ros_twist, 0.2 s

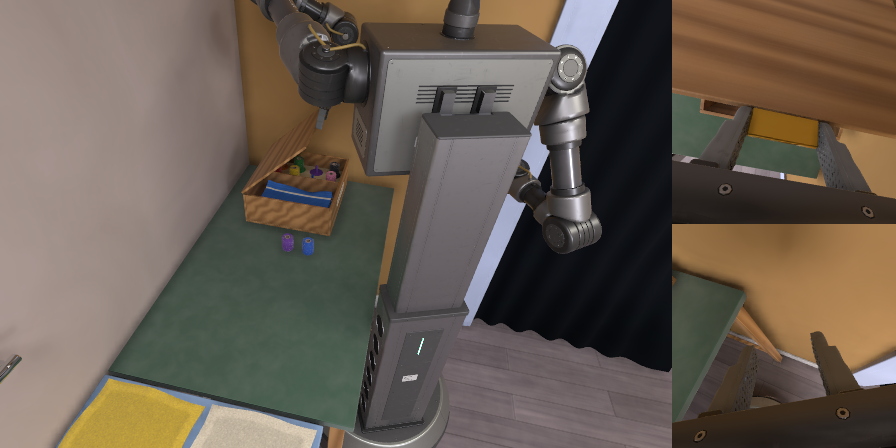R 341 -248 188, 69 13 -72, 20 -98 2, 50. L 453 202 349, 7 18 -98, 93 -36 0, 60. Base. Camera -757 387 969, 74 -16 -65, -16 -99 6

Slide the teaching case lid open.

right_twist: {linear: {x: 0.000, y: 0.000, z: 0.000}, angular: {x: 0.00, y: 0.00, z: 0.00}}
right_gripper: {position: 0.050}
left_twist: {linear: {x: 0.043, y: 0.113, z: 0.104}, angular: {x: 0.04, y: -0.04, z: -0.01}}
left_gripper: {position: 0.055}
cmd_vel: {linear: {x: 0.000, y: 0.000}, angular: {z: 0.00}}
